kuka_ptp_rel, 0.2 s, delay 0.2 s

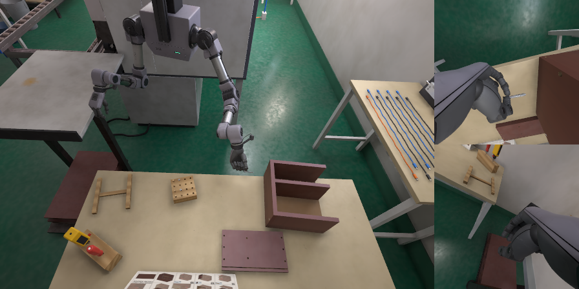R joints 7 3 126 3 -96 3, 464 -278 910, 0 2 -100, 100 -1 0, 20, tips 15 29 124, 22 65 125, 5 64 126, -11 40 66, -27 38 60. L joints 14 33 82 13 -66 -141, 556 613 855, 75 60 -29, 18 23 96, 0, tips 15 -37 109, 21 -52 110, 5 -44 67, -12 -41 60, -27 -39 54. Torso joints 431. Base. Camera 1172 610 1855, -59 -15 -79, -29 96 3

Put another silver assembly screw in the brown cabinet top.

R: PTP_REL {A1 0.10, A2 0.09, A3 -0.08, A4 0.07, A5 0.01, A6 0.04}
R: GRIP(20.1)
L: PTP_REL {A1 -2.84, A2 2.88, A3 1.05, A4 2.35, A5 1.24, A6 0.98}
L: GRIP(0.2)
